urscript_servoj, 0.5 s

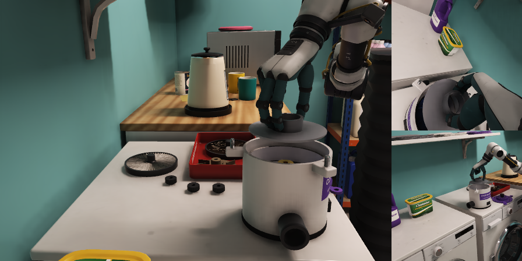R joints 28 7 99 -13 -94 28, 535 -329 200, 0 0 -100, 82 -57 0, 47, tips 15 16 124, 24 77 126, 6 78 125, -10 43 56, -22 41 51. Torso joints 460. Base. Camera 1133 -267 354, -89 -35 -28, -36 93 -3
servoj([0.4808, 0.1282, 1.7201, -0.2208, -1.6486, 0.4931])
rq_move(130)
set_thumb([0.015, 0.016, 0.124])
set_index([0.024, 0.077, 0.126])
set_middle([0.006, 0.078, 0.125])
set_ring([-0.010, 0.043, 0.056])
set_little([-0.022, 0.041, 0.051])
set_torso([0.460])
set_base([0.000, 0.000, 0.0000])

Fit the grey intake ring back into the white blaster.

servoj([0.4618, 0.1305, 1.7228, -0.2201, -1.6281, 0.5011])
rq_move(170)
set_thumb([0.016, 0.036, 0.120])
set_index([0.023, 0.066, 0.123])
set_middle([0.006, 0.068, 0.122])
set_little([-0.021, 0.041, 0.051])
set_base([0.000, 0.000, -0.0004])
